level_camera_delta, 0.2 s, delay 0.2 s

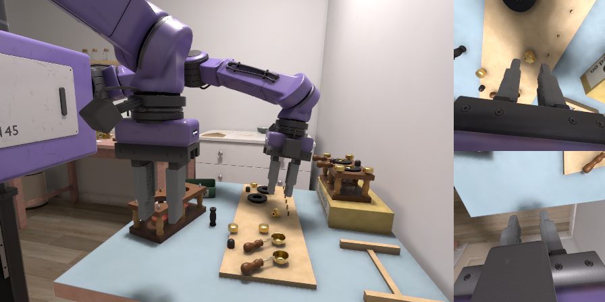R -86 147 314, 0 100 0, 98 0 -18, 31. L 122 190 523, -13 98 -11, 99 13 -1, 28. Base. Camera 263, 0 20 98, 100 -2 0

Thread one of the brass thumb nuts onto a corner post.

R500500500 L500505500490541499500 B500500500
